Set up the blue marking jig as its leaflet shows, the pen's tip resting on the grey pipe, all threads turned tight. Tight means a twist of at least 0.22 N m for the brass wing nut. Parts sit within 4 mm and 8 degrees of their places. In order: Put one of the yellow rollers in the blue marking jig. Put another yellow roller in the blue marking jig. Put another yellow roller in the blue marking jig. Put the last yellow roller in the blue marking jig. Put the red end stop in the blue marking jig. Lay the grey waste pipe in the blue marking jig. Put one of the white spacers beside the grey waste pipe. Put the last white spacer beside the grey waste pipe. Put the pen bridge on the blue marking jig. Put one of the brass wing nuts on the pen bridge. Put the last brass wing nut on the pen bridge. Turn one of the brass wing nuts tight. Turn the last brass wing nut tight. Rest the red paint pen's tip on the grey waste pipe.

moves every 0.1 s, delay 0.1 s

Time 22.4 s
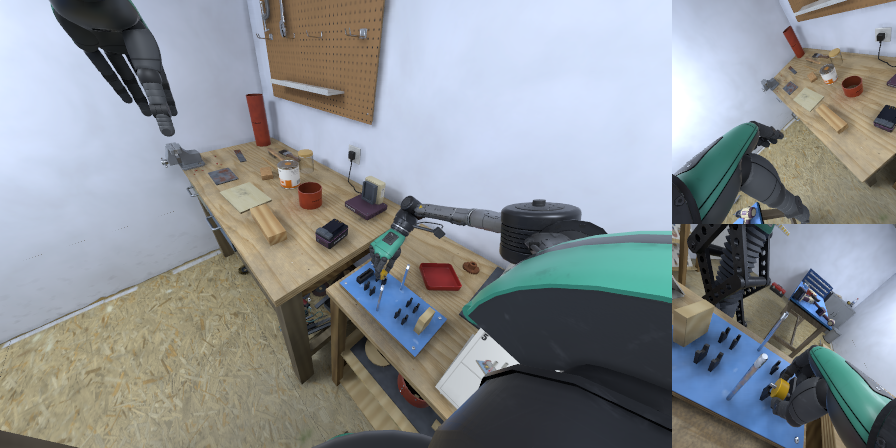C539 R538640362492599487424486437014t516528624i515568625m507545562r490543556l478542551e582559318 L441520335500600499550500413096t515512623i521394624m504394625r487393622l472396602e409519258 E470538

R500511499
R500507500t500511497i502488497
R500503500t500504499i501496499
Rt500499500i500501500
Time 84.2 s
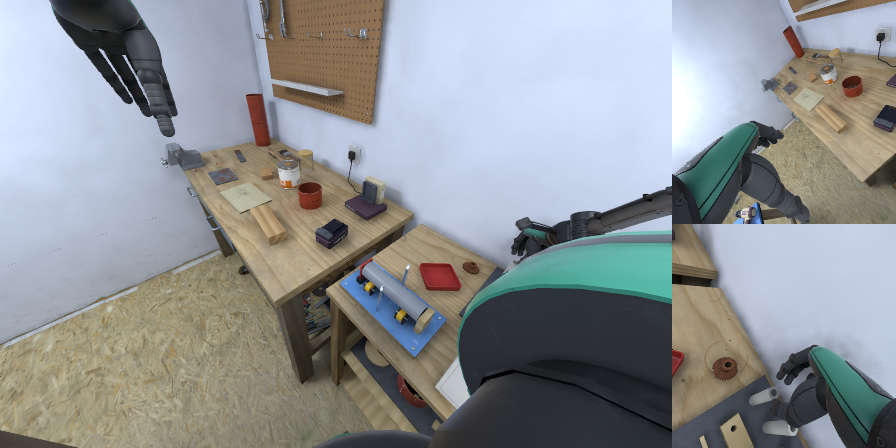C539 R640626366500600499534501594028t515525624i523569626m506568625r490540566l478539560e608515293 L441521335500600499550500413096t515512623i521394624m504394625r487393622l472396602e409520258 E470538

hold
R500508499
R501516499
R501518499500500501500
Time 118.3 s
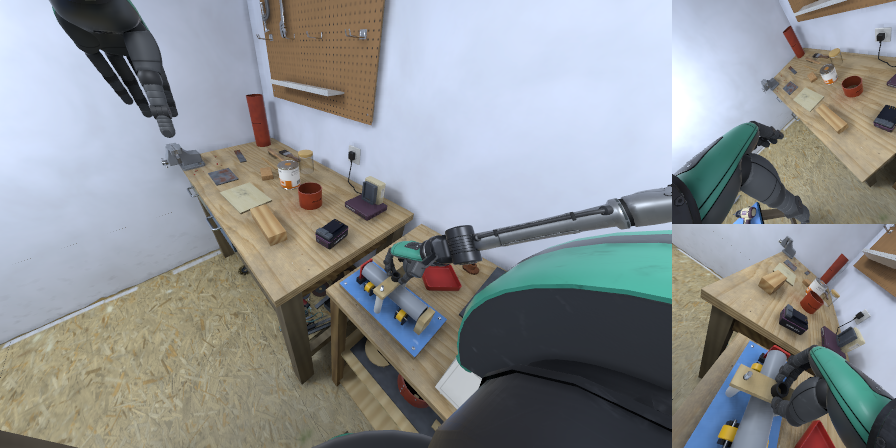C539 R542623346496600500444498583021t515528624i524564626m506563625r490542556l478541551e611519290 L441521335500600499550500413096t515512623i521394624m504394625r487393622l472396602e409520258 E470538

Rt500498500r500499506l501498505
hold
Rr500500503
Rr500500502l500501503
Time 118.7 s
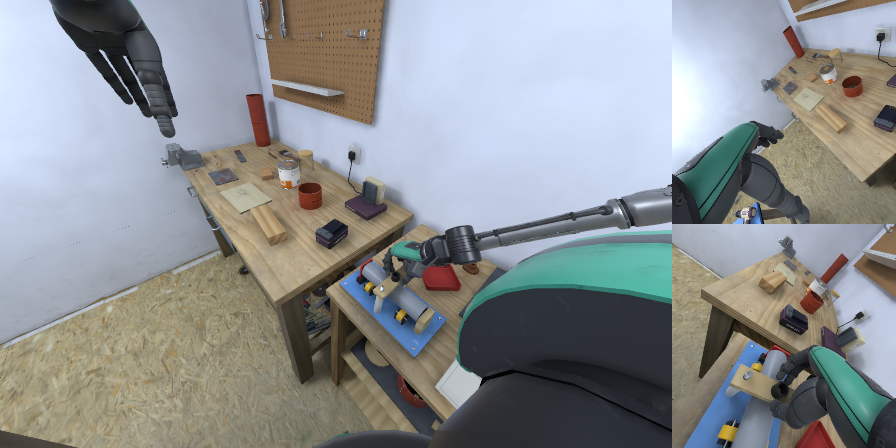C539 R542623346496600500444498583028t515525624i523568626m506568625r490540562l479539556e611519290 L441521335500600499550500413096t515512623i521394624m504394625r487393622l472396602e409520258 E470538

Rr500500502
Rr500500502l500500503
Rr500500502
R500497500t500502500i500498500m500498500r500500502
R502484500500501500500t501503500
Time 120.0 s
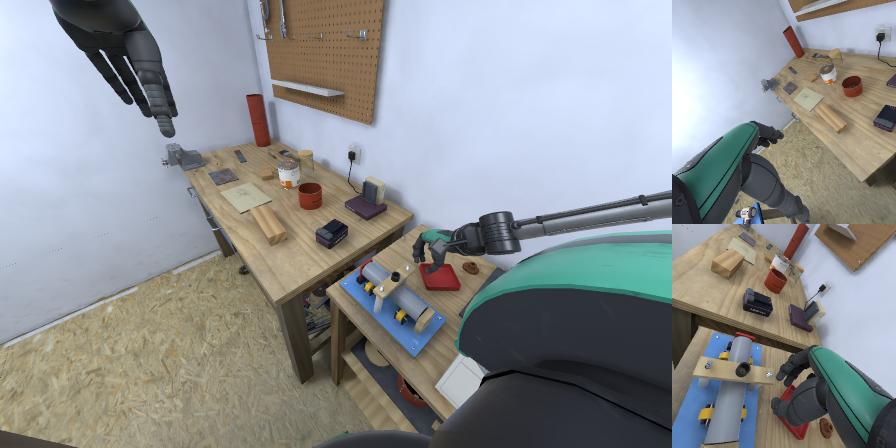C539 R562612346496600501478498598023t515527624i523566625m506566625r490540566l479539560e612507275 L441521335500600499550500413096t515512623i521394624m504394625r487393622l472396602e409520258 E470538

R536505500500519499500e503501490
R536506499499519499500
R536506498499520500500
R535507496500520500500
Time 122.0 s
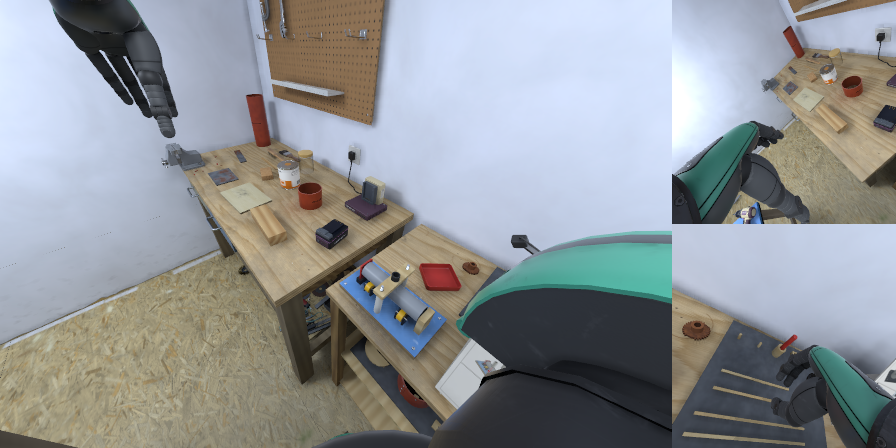C539 R629625326499600501592501539024t515527624i523566625m506566625r490540566l479539560e615510264 L441521335500600499550500413096t515512623i521394624m504394625r487393622l472396602e409520258 E470538

R527508476499520500500
R527510476499520499500
R527512476499519499500
R527517476500519500500
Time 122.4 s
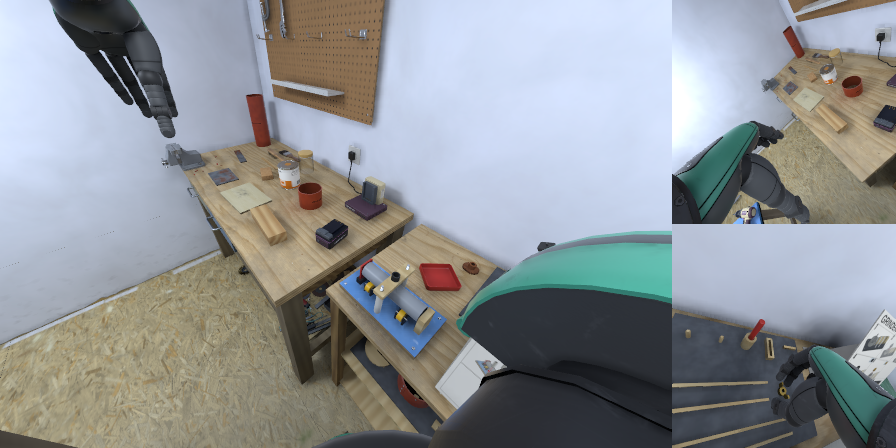C539 R641629315500600500600500508024t515527624i523566625m506566625r490540566l479539560e616511265 L441521335500600499550500413096t515512623i521394624m504394625r487393622l472396602e409520258 E470538

R526522477500518500500
R519527484499513500500
R511528491499508500500
R504518497
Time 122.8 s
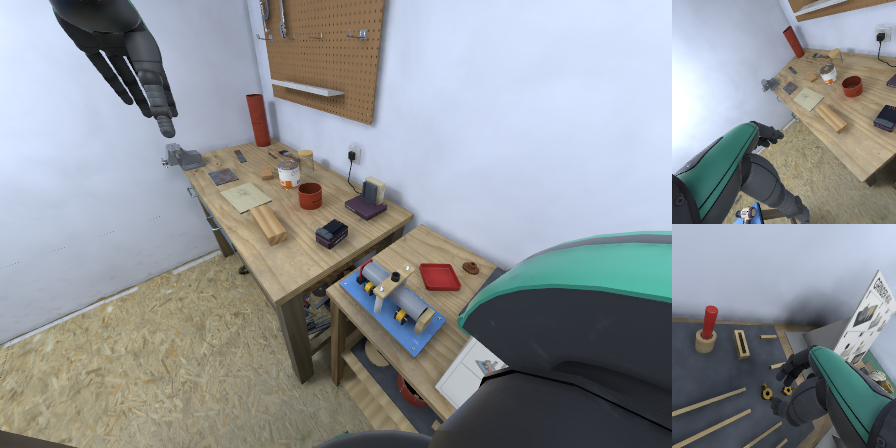C539 R651639307499600499599501486024t515527624i523566625m506566625r490540566l479539560e617518270 L441521335500600499550500413096t515512623i521394624m504394625r487393622l472396602e409520259 E470538

R501506499500501499500
hold
hold
R500508499500502500500
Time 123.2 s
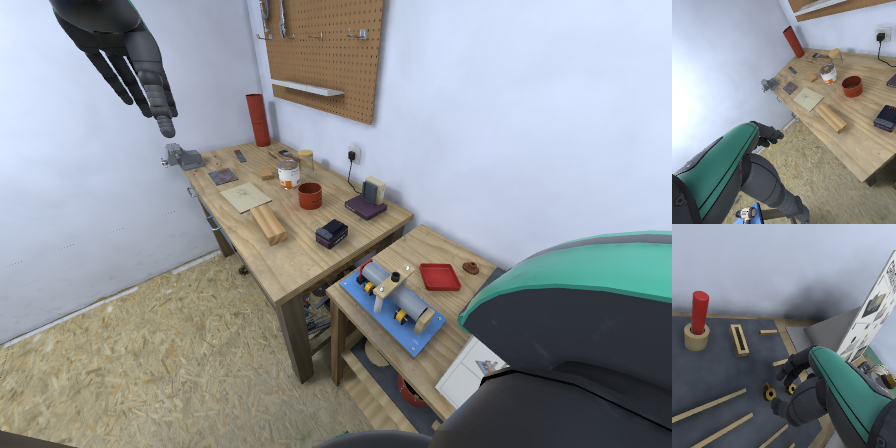C539 R652642306500600499599500484024t515527624i523566625m506566625r490540566l479539560e618520271 L441521335500600499550500413096t515512623i521394624m504394625r487393622l472396602e409520258 E470538

R500518499500505500500
R500521501500505500500
R500517501500503500500
R499509500
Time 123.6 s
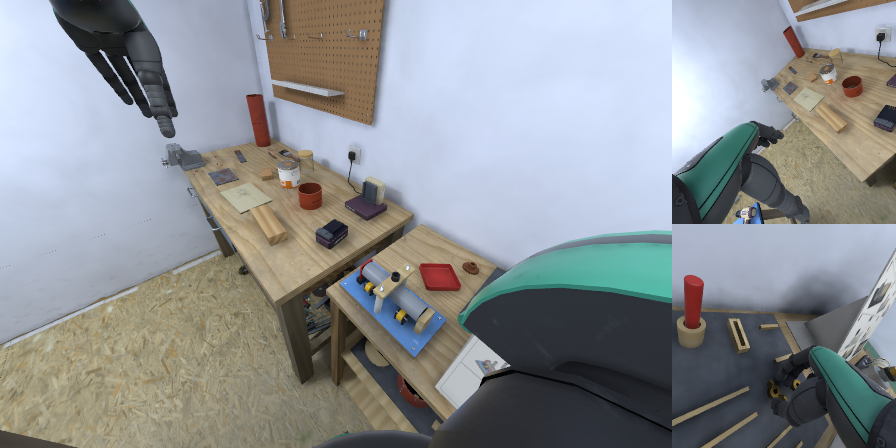C539 R651649306500600499598500479024t515527624i523566625m506566625r490540566l479539560e617525277 L441521335500600499550500413096t515512623i521394624m504394625r487393622l472396602e409520258 E470538

R499503499500501500500
hold
Rt500503500i500497500m500498500
Rt500505500i500495500m500495500
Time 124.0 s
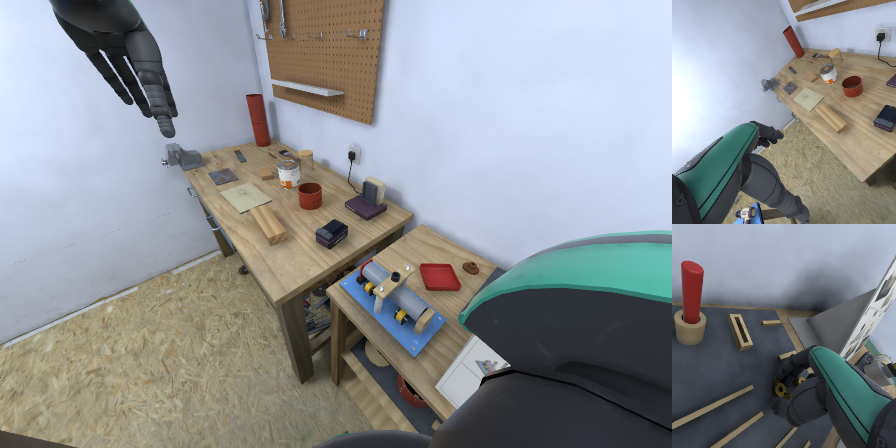C539 R651651306500600499597500478024t515527624i523566625m506566625r490540566l479539560e617526278 L441521335500600499550500413096t515512623i521394624m504394625r487393622l472396602e409520258 E470538

Ri500495500
Rt500504500i500495500m501495500
Rt500499500i500494500m501495500
Rt501500500i500499500m500499500
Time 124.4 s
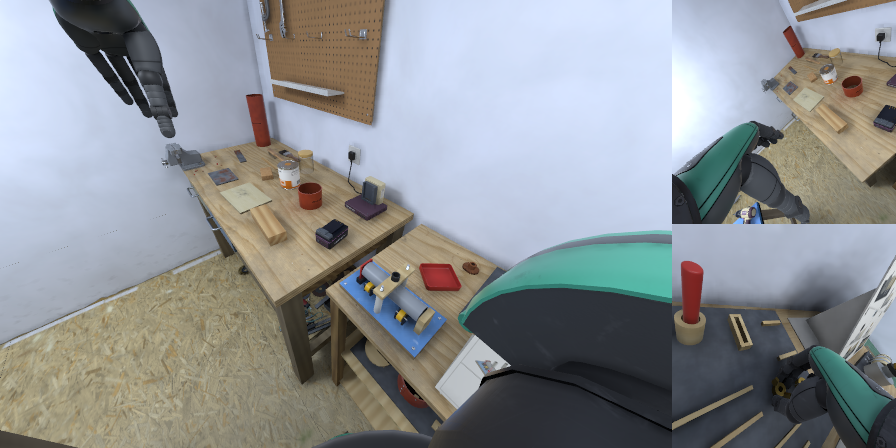C539 R651651306500600499597500478015t515531624i524561626m506561626r490540566l479539560e617526277 L441521335500600499550500413096t515512623i521394624m504394625r487393622l472396602e409520258 E470538

Rt501508498i499497499m499498499r500500499l500500499
Rt502517495i499495497m499496497r500500497l500500497
Rt502520493i499492496m500493496l501500497
Rt502517494i499491496r500500497
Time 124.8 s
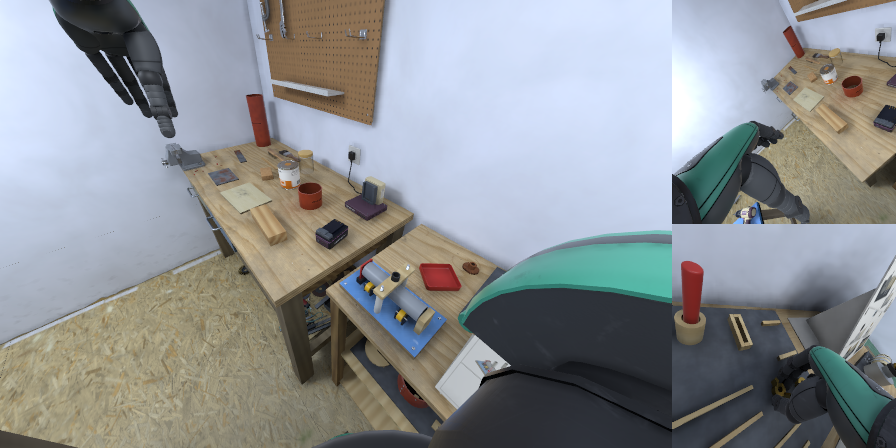C539 R651651306500600499597500478012t515533624i524561625m506559625r490540564l479539558e617526278 L441521335500600499550500413096t515512623i521394624m504394625r487393622l472396602e409520258 E470538

Rt502516495i498489497m500493497r500500497l501501498
Rl500500498
Rt501513496i498490497m499494498r500500497l500500498
R500497500t501511497i498492498m500496499r500500497l500500498
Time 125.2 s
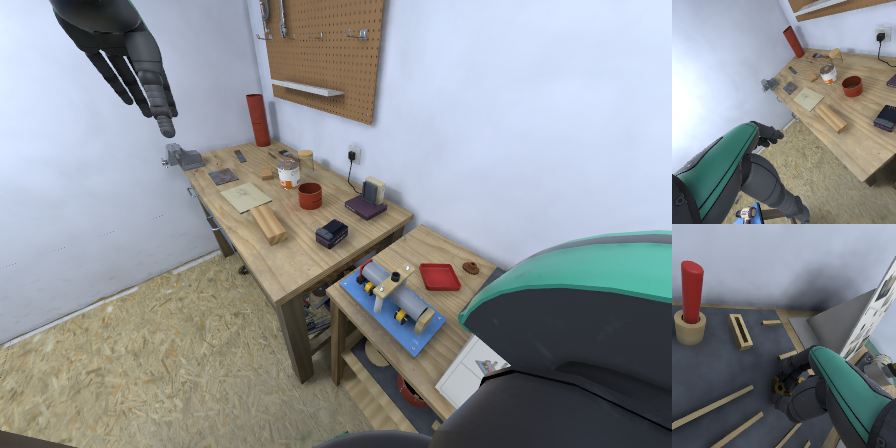C539 R651651306500600499597500478011t515534624i524561626m506558624r490540561l479540555e617526278 L441521335500600499550500413096t515512623i521394624m504394625r487393622l472396602e409520258 E470538

R500485500l500501498
R498471501500499500500i498492497r500501497l500501498
R492458504500494500500l500501498
R486452510500489500500t502514496i498491497m499495498e497469469
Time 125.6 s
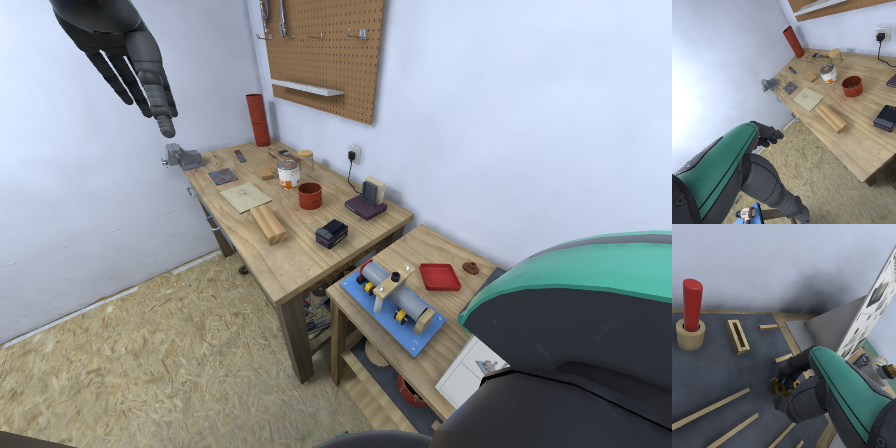C539 R651643307500600499598500479012t514533624i524561626m506559625r490541558l479541553e617518271 L441521335499600499550500413096t515512623i521394624m504394625r487393622l472396602e409520258 E470538

R481457515500484500500t503516495m499494497r500501499l500501499
R477468518500481500500t503517494i498490497m500493497
R475479519500480500500i498488496r499501499
R475486520500480501500m500494497r499501499
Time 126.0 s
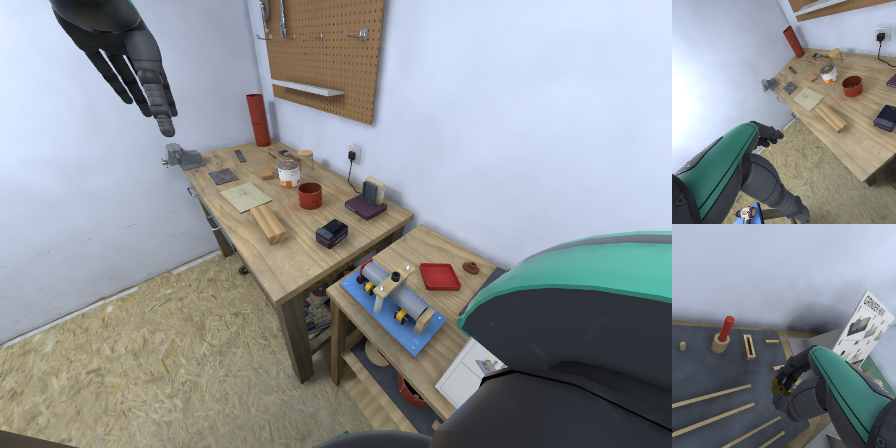C539 R643626313500600499600500502011t515534624i524562626m506558625r490542557l478542551e615509263 L441521335500600499550500413096t515512623i521394624m504394625r487393622l472396602e409520259 E470538

R475490520500480501500r500502499
R475493519500480500500t501510497i499491497m500496498
R475495519500480500500
R475496519500480500500
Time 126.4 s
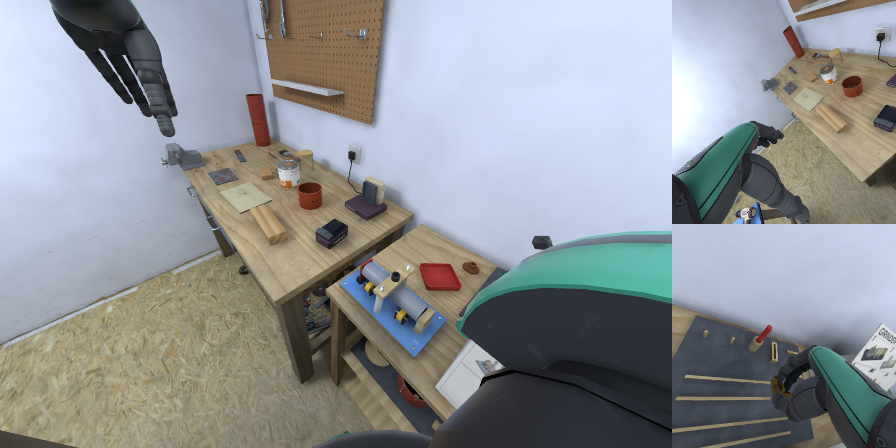C539 R632623321500600499595500531011t515534624i524561626m506558625r490543556l478542551e614507262 L441521335499600499550500413096t515512623i521394624m504394625r487393622l472396602e409520258 E470538

R475496518500480500500
R475497518500480501500
R475497517500480501500
R474497516501480501500
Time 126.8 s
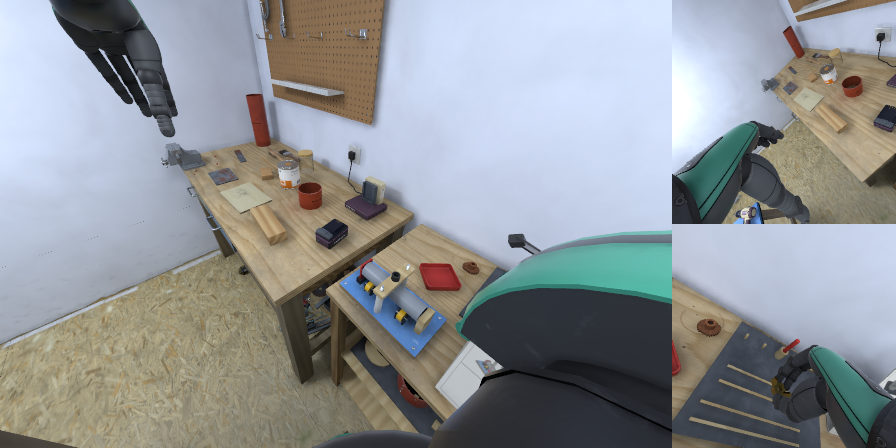C539 R623621328500600499584501554011t515533624i524561626m507558625r490543556l478542551e614506263 L441521335500600499550500413096t515512623i521394624m504394625r487393622l472396602e409520258 E470538

R473496516501480500500
R474496515500481500500
R473497515500480500500
R473497514500480500500
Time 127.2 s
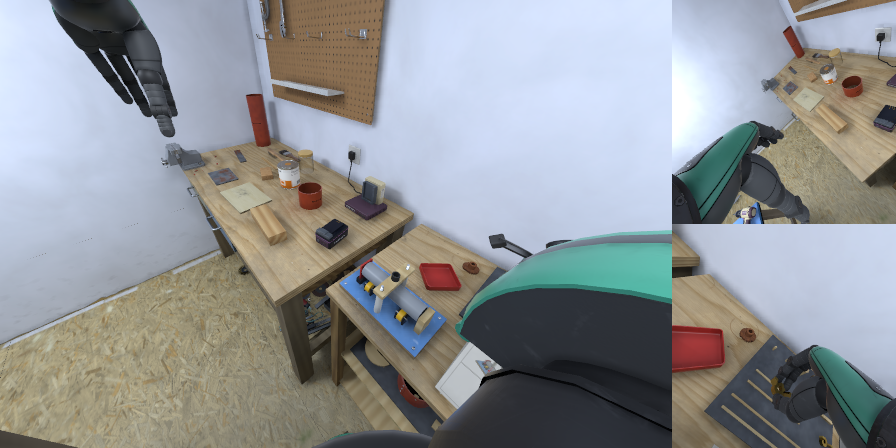C539 R611620335500600499563501578011t515533624i524561626m507558625r490543556l478542551e614506265 L441521335500600499550500413096t515512623i521394624m504394625r487393622l472396602e409520258 E470538

R473496514500480501500
R473496513500480501500
R472496512501480500500
R472497511501481500500
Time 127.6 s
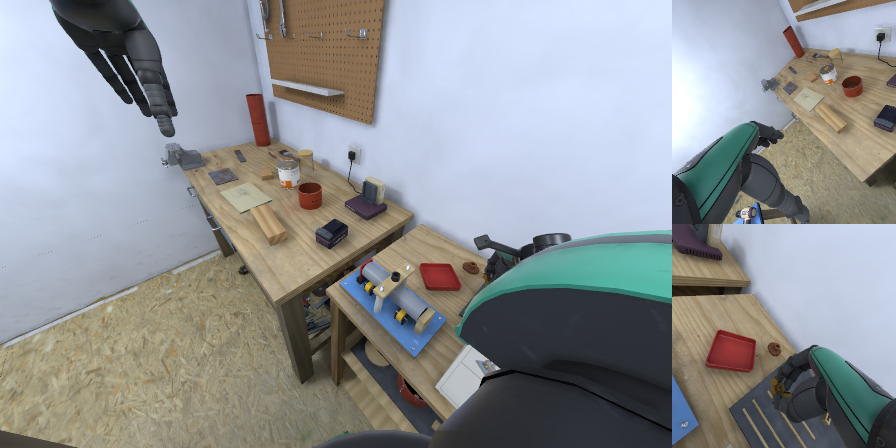C539 R599619341500600499537501593011t515533624i524561626m507558625r490543556l478542551e614506268 L441521335500600499550500413096t515512623i521394624m504394625r487393622l472396602e409520258 E470538

R472497511500481500500
R471496511500480501500
R471496510500480501500t502512496m499497499
R470496510500480500500t502513496i498491497
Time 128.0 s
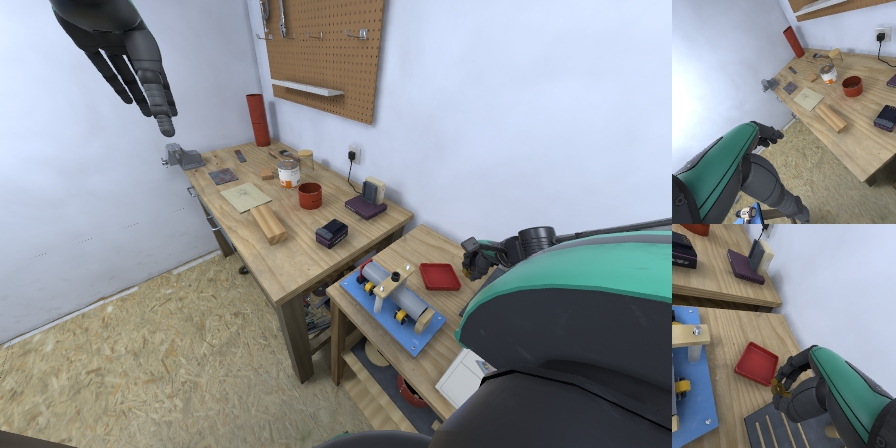C539 R587617346500600499509501600011t515533624i524561626m507558625r490543556l478542551e613506272 L441521335499600499550500413096t515512623i521394624m504394625r487393622l472396602e409520258 E470538

R470497509500480500500t502512496
R470497508500480500500
R470496508500480501500
R470496508500480501500
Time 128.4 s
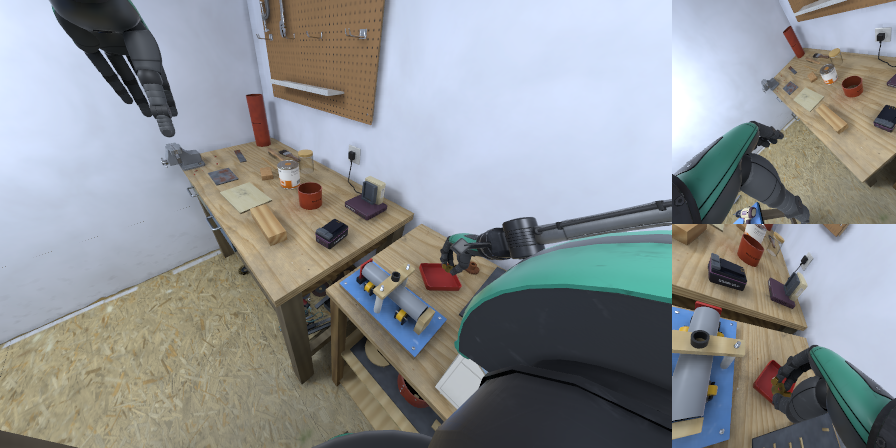C539 R576616349501600499484501599011t515533624i524561626m506559625r490543556l478542551e611505277 L441521335499600499550500413096t515512623i521394624m504394625r487393622l472396602e409520258 E470538

R470497509500480500500t502513496i498490497m500496498
R470497508500480500500t502514496
R470497508500480500500t502515495i498489496m500495498
R471498508500481501500t502516495
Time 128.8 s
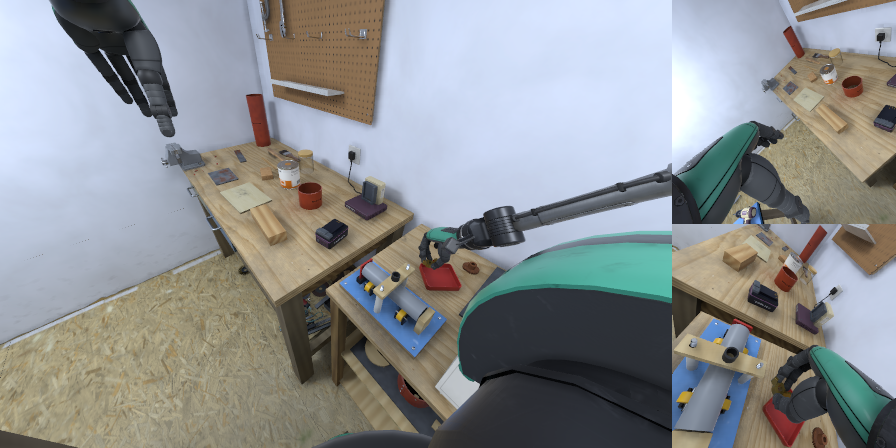C539 R562615352501600499453501588011t515534624i524561626m506558625r490543556l478542551e604502288 L441521335499600499550500413096t515512623i521394624m504394625r487393622l472396602e409520258 E470538

R476504506500485501500i498488496m500495498
R484508504501490501500
R492506502501495501500
hold
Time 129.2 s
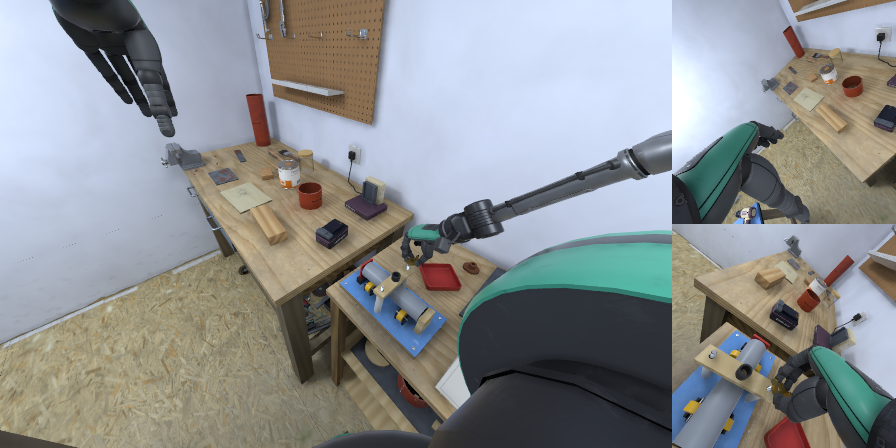C539 R554617355500600499437501577010t515534624i525561626m506558625r490543556l478542551e602504294 L441521335500600499550500413096t515512623i521394624m504394625r487393622l472396602e409520258 E470538

hold
R500499500500500500500
hold
Rt503516495
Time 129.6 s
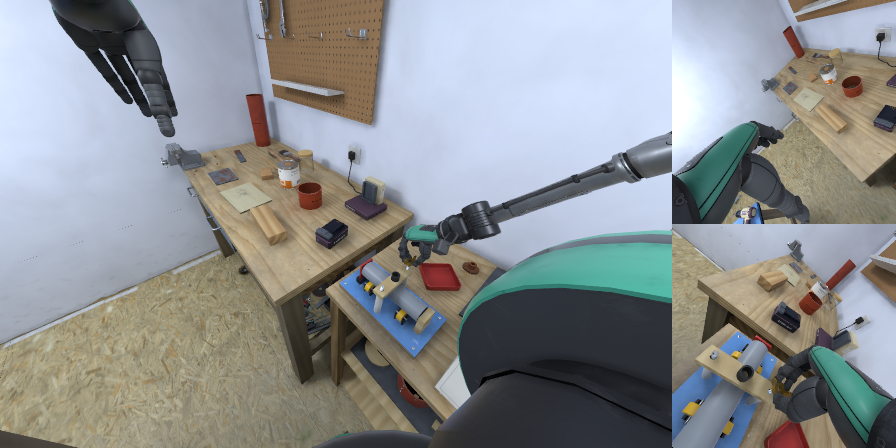C539 R553617355500600499436500577010t515534624i525561626m506558625r490543556l478542551e601504295 L441521335500600499550500413096t515512623i521394624m504394625r487393622l472396602e409520258 E470538

hold
R500501500
R500502500
R500503500
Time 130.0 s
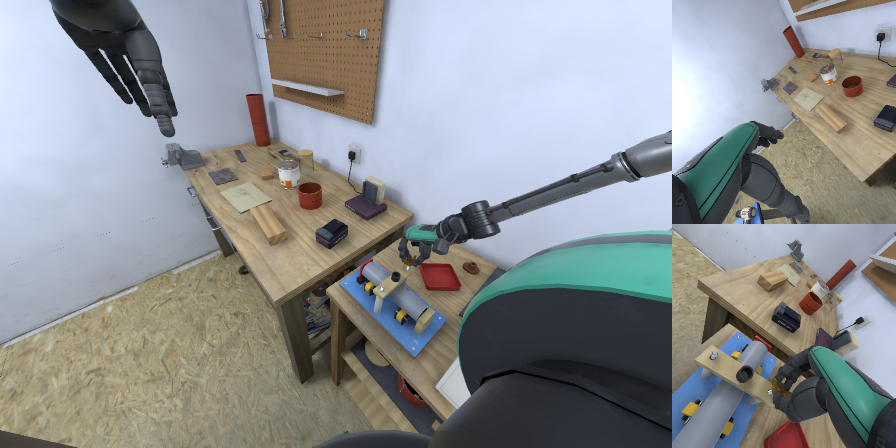C539 R553617355500600499436500577010t515534624i525561626m506558625r490543556l478542551e601504295 L441521335500600499550500413096t515512623i521394624m504394625r487393622l472396602e409520258 E470538

R500503500
R500504500t504516494i497487495
R500505500
R500504500
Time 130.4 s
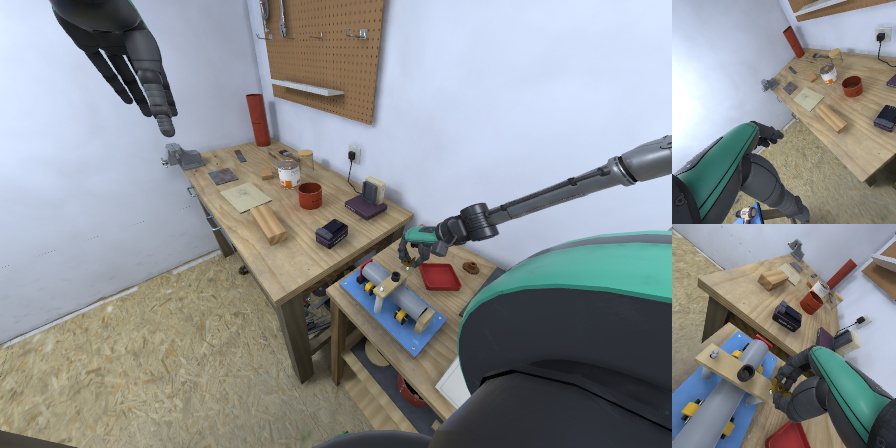C539 R553619355500600499436500577010t515534624i524561626m506558625r490543556l478542551e602506295 L441521335500600499550500413096t515512623i521394624m504394625r487393622l472396602e409520258 E470538

hold
hold
hold
R500501499
R500503500
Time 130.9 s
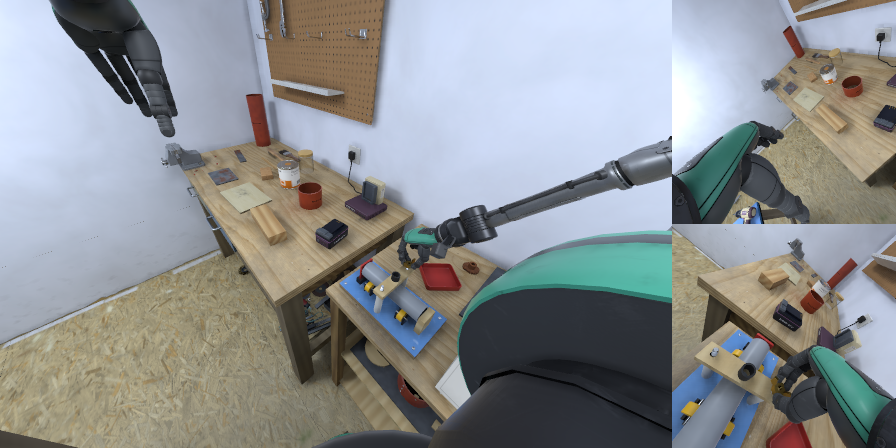C539 R553620355500600499436500577010t515534624i524561626m506558625r490543556l478542551e603507296 L441521335500600499550500413096t515512623i521394624m504394625r487393622l472396602e409520258 E470538

R500504500
R500504500500501499500
R500502499500508499500
R500500499500515500500
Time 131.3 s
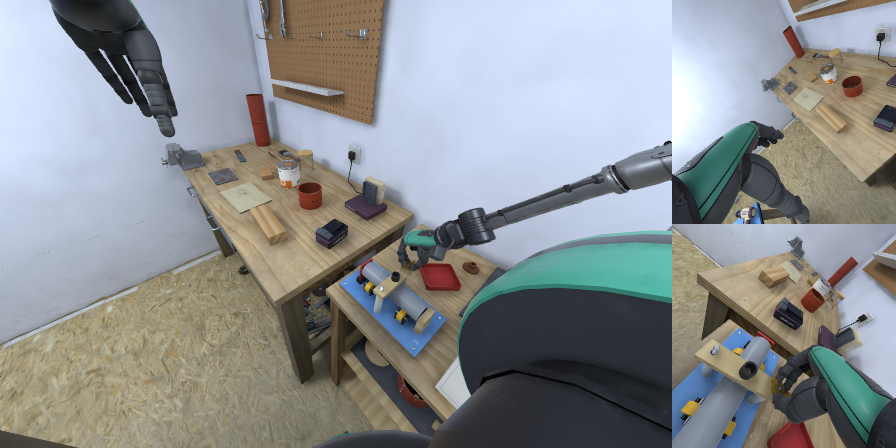C539 R553622355501600499440501580010t515533624i524560625m506557624r490543556l478542551e604509295 L441521335500600499550500413096t515512623i521394624m504394625r487393622l472396602e409520258 E470538

R500500499500519500500
R500500499500520500500
R500499500500520500500
R500499500500518500500t503513496i498491497m500497499
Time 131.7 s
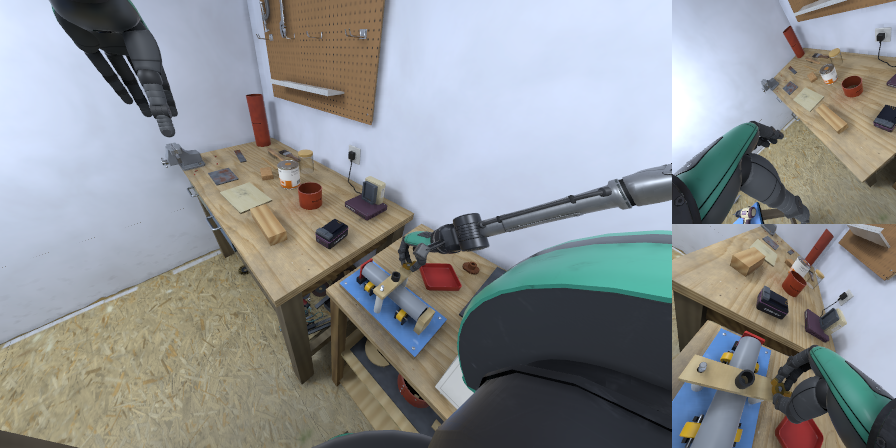C539 R553622355500600499461501592011t515533624i524560625m506558625r490543556l478542551e607513293 L441521335500600499550500413096t515512623i521394624m504394625r487393622l472396602e409520258 E470538

R500499500500512500500t501504499i499497499m500499499
Rt500499500i500501500m500501500
Ri500502500
Rt501499500i500502500m500501500
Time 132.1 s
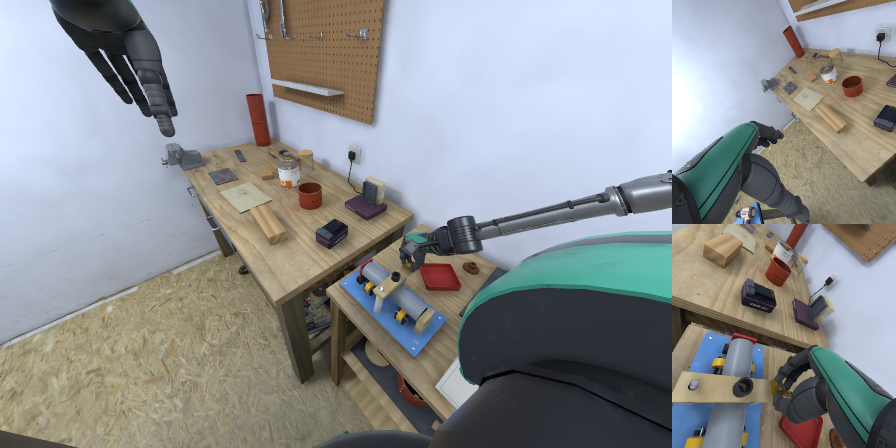C539 R553621355500600499474501597015t514531624i524563625m506560625r490543556l478542551e609516292 L441521335500600499550500413096t515512623i521394624m504394625r487393622l472396602e409520258 E470538

Rt501498500i500502500m500502500
Rt501497500i500503500m500503500
hold
Rm500504500r500499502l500500502
Rr500498506l500499503
Rr500498504
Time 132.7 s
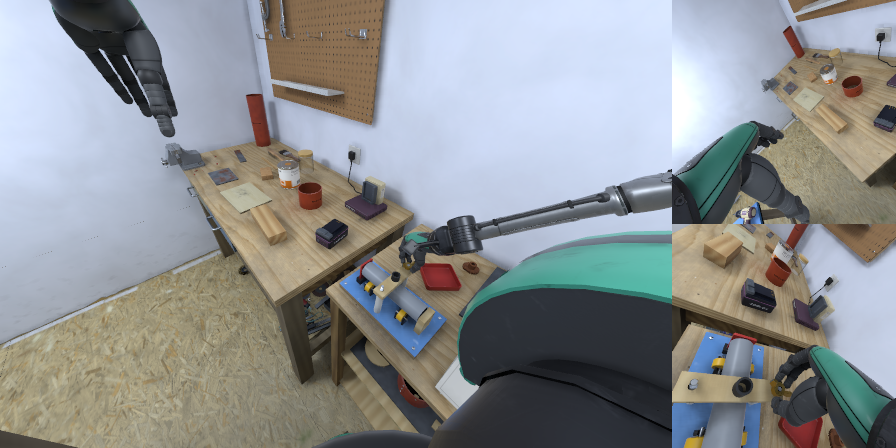C539 R553621355500600499474501597021t515528624i524565625m506564625r490543557l478542552e609516292 L441521335500600499550500413096t515512623i521394624m504394625r487393622l472396602e409520258 E470538

Rr500498506l501498505
Ri499500500r500499505l500499503
Rl500500503
Rl500500502
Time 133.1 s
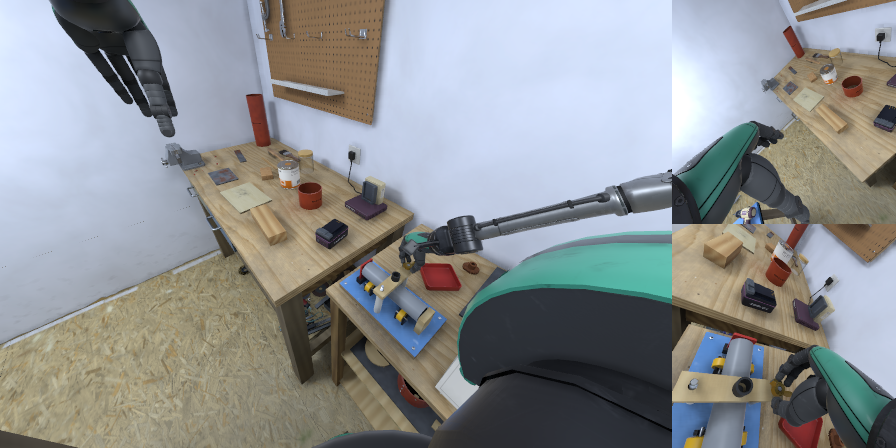C539 R553621355500600499474501597022t515528624i524565625m506565625r490540564l478540557e609516292 L441521335500600499550500413096t515512623i521394624m504394625r487393622l472396602e409520258 E470538

R500498500t500499500i500501500m500501500r500500501
R500485499
R502472498500498500500l501500501
R512471493500492500500
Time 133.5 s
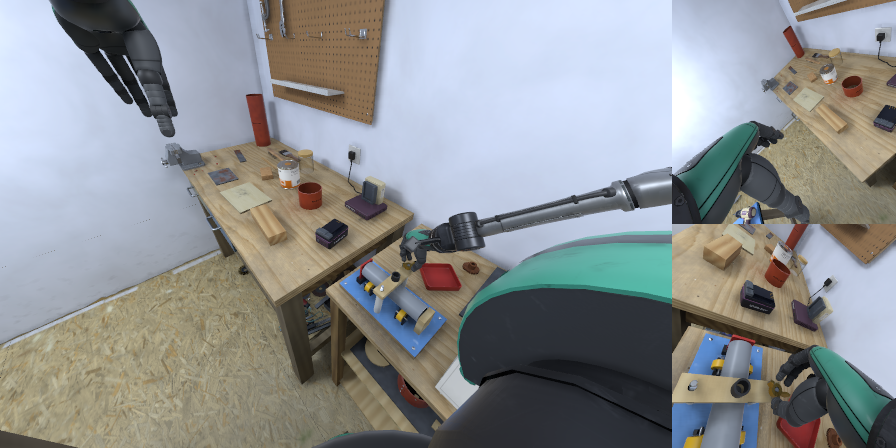C539 R553616354500600499473501596024t515527624i524566625m506566625r490540566l478540559e608510289 L441521335500600499550500413096t515512623i521394624m504394625r487393622l472396602e409520258 E470538

R523478487499486500500
R529487483498482500500l500499500
R531495482498480501500
R532502482498480501500
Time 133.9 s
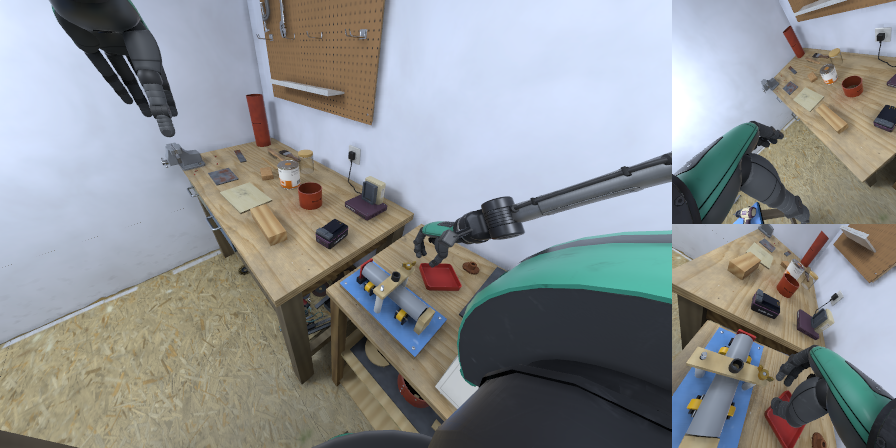C539 R563610350500600498454502589024t515527624i524566625m506566625r490540566l479539559e604498284 L441521335500600499550500413096t515512623i521394624m504394625r487393622l472396602e409520259 E470538

R532504483498480500500
R531506482498481500500
R530507482498481500500
R530508482498481500500
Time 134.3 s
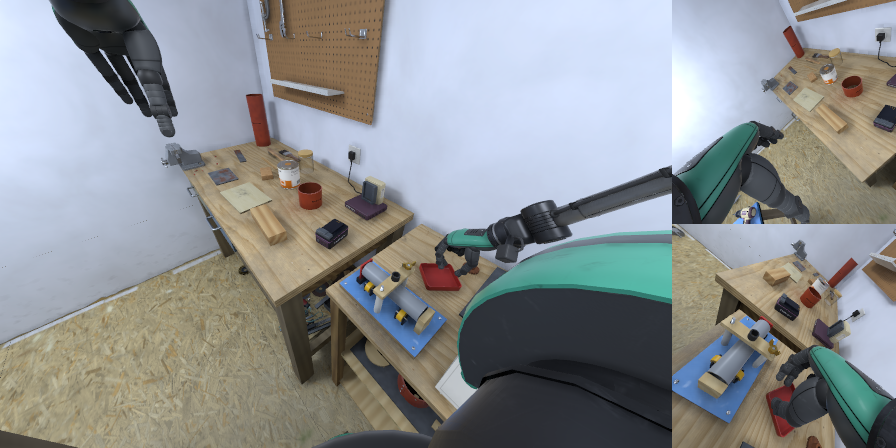C539 R577612341500600496429503570024t515527624i524566625m506566625r490540566l479539559e602494281 L441521335500600499550500413096t515512623i521394624m504394625r487393622l472396602e409520258 E470538

R531509482497480500500e504507504
R531509483497480500500
R531508483498481500500
R530508483498481500500
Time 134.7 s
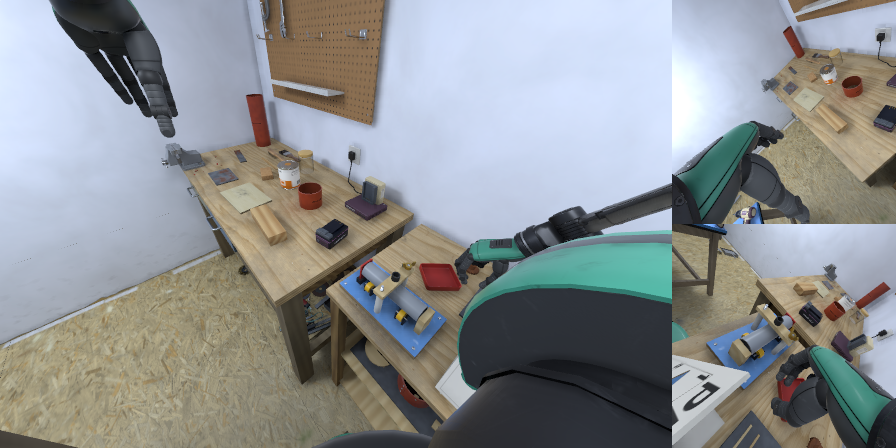C539 R590616334501600494412504547024t515527624i524566625m506566625r490540566l479539559e604497283 L441521335500600499550500413096t515512623i521394624m504394625r487393622l472396602e409520258 E470538

R530508483498481500500
R530509482498480500500
R530508482498480500500
R530508483498481500500
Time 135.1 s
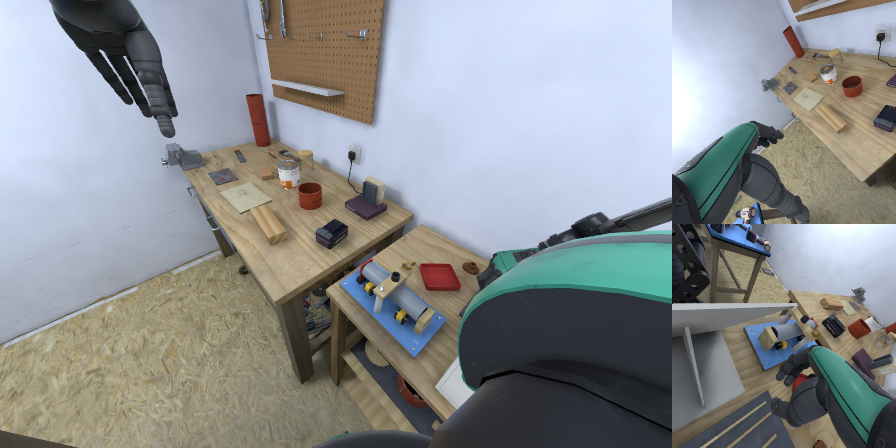C539 R601619327503600492403504524024t515527624i524566625m506566625r490540566l479539559e606501285 L441521335500600499550500413096t515512623i521394624m504394625r487393622l472396602e409520258 E470538

R530509483498481500500
R530509483498481500500
R530508482498481500500
R530508482498481500500
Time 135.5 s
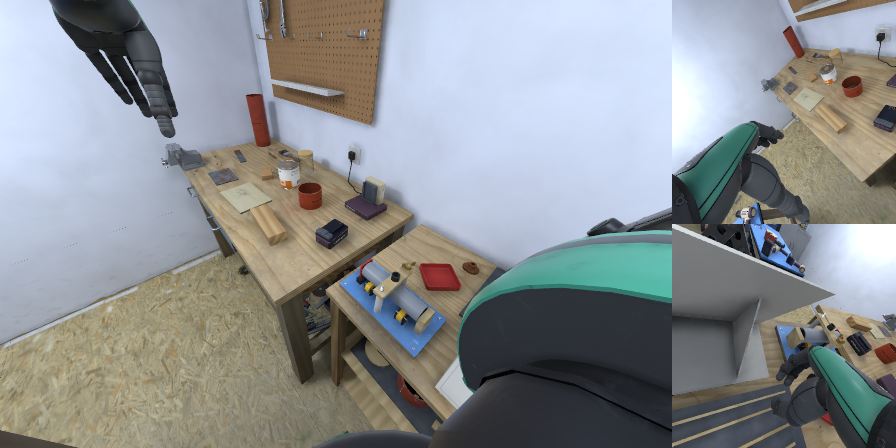C539 R616623319505600491400504492024t515527624i524566625m506566625r490540566l479539559e608509288 L441521335500600499550500413096t515512623i521394624m504394625r487393622l472396602e409520258 E470538

R530508482498480500500
R530508483499480500500
R530508483499481500500
R530508482498481500500
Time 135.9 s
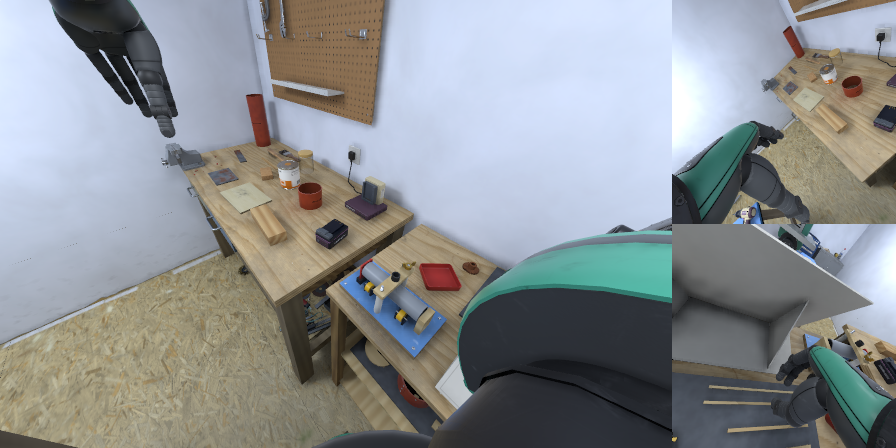C539 R628626312506599491406503465024t515527624i524566625m506566625r490540566l479539559e610515290 L441521335500600499550500413096t515512623i521394624m504394625r487393622l472396602e409520258 E470538

R530509482498481499500
R530509482498480499500
R530509483498480500500
R530510483498481500500
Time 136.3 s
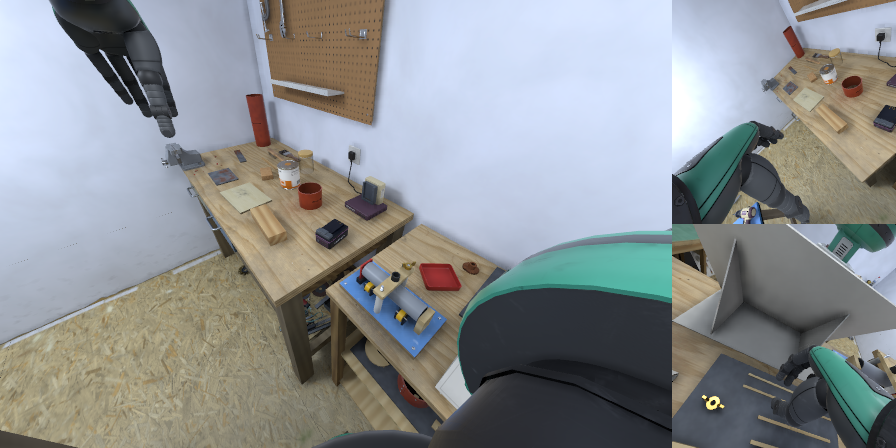C539 R641630304508599491420501440024t515527624i524566625m506566625r490540566l479539559e610522292 L441521335500600499550500413096t515512623i521394624m504394625r487393622l472396602e409520258 E470538

R530512482499481500500
R530514482499480499500
R529517483498481499500
R522521487499486499500
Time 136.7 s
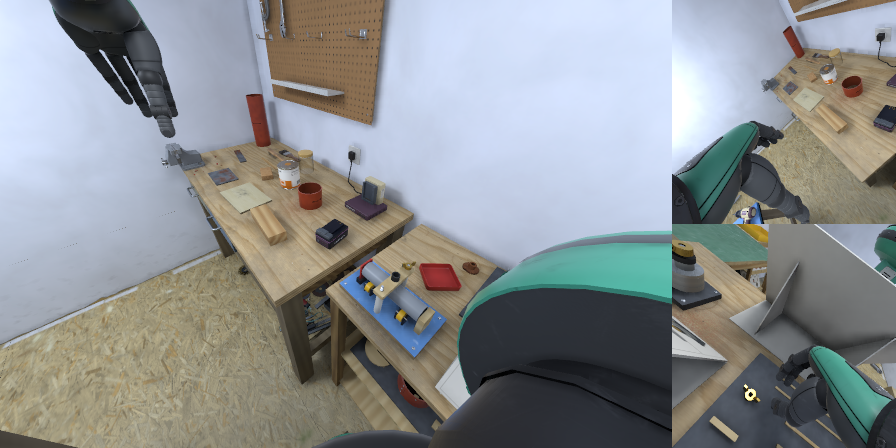C539 R652635298510599492437500422024t515527624i524566625m506566625r490540566l479539559e611528293 L441521335500600499550500413096t515512623i521394624m504394625r487393622l472396602e409520258 E470538

R514523492499491500500
R507516496500495500500
hold
hold
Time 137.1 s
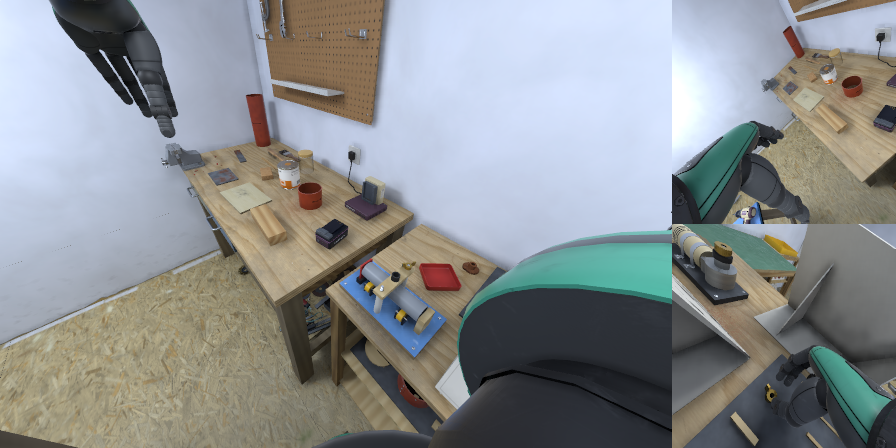C539 R657642295511599492447499415024t515527624i524566625m506566625r490540566l479539559e611537293 L441521335500600499550500413096t515512623i521394624m504394625r487393622l472396602e409520258 E470538

hold
hold
R500509500500503499500
R500518500500505500500
